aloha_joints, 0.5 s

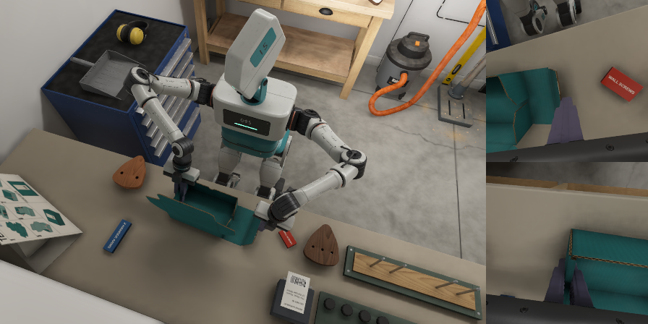R joints 136 32 -127 111 -79 63 -109, 501 -156 20, 38 -2 -92, 4 100 -1, 9. L joints 118 40 -106 81 -60 88 -142, 516 194 61, 0 -23 -97, 3 97 -23, 0. Torso joints 215. Base. Camera 908 228 1151, -50 -15 -85, -33 94 3
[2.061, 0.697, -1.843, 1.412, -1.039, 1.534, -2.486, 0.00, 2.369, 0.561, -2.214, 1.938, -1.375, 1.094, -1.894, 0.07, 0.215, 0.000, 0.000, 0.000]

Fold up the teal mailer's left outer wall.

[2.037, 0.597, -1.904, 1.456, -1.106, 1.475, -2.389, 0.00, 2.359, 0.557, -2.215, 1.931, -1.369, 1.092, -1.898, 0.00, 0.214, 0.000, 0.000, 0.000]
